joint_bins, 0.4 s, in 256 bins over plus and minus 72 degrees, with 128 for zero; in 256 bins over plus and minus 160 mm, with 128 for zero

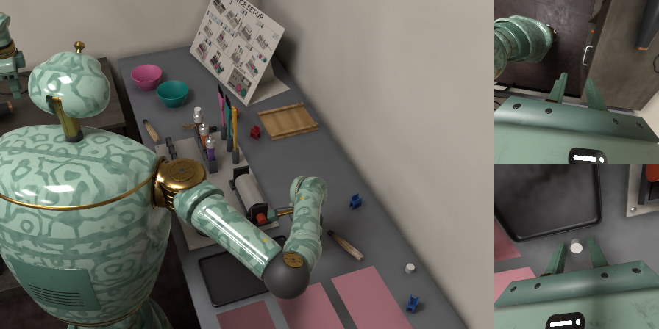R joints 103 130 -108 130 -130 95 33, 190 -517 10, 0 0 -100, 86 50 1, 40. L joints 140 70 -101 118 -117 136 118, 382 333 263, 0 0 -100, 87 48 0, 36. Torso joints 272. Base. Camera -681 -527 1160, 70 13 -70, 19 -98 0

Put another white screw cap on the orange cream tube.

128 128 128 128 128 128 128 26 128 128 128 128 128 128 128 82 128 128 128 128
